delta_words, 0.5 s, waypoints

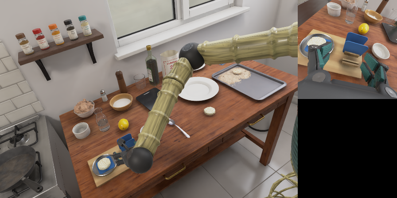R -210 696 559, -40 62 67, 87 1 50, 92. Base. Camera 1632, -10 60 80, 99 16 0

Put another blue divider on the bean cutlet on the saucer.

R right 15 down 8 away 18 tipaway 7 tipleft 4 B500500500
